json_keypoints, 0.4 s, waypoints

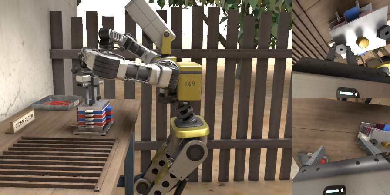R 337 -146 231, 0 0 -100, -24 97 0, 110. L 383 128 149, 0 0 -100, -68 -74 0, 30. Base. Camera 164 1500 461, -2 -98 -21, -100 2 0
{"right": {"points": [336.8, -146.2, 351.4, 352.7, -209.3, 231.5, 321.8, -83.0, 231.4]}, "left": {"points": [382.7, 127.9, 269.2, 365.5, 109.2, 149.3, 399.5, 146.3, 149.1]}, "base": [0.0, 0.0, 0.000]}

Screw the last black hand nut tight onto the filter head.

{"right": {"points": [337.5, -145.1, 351.2, 352.9, -208.6, 231.4, 322.6, -82.2, 231.0]}, "left": {"points": [383.4, 128.4, 269.5, 355.6, 111.5, 149.6, 410.3, 145.3, 149.5]}}
